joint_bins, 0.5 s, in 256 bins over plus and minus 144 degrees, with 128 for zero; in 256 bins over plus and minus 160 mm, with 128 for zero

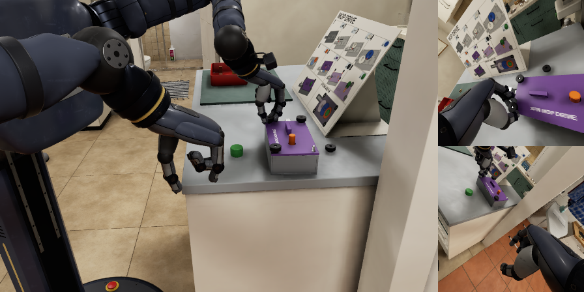R joints 100 54 -96 127 77 -56 32, 451 -107 1006, 0 0 -100, 69 72 0, 27, tips 15 17 124, 15 75 125, 6 43 74, -10 41 66, -21 39 59. L joints 114 53 -124 125 64 -93 130, 467 296 950, 0 0 -100, -54 -84 0, 15, tips 17 -32 124, 24 -61 125, 6 -62 125, -9 -40 62, -21 -39 56. Torso joints 673. Base. Camera 656 -509 1286, -34 83 -45, 93 36 -4

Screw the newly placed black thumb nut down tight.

128 128 128 128 128 128 128 71 128 128 128 128 128 128 128 128 128 128 128 128 128 128 128 131 147 126 131 122 158 72 1 128 127 128 128 128 128 128 129 128 127 128 126 128 128 126 128 128 128 128
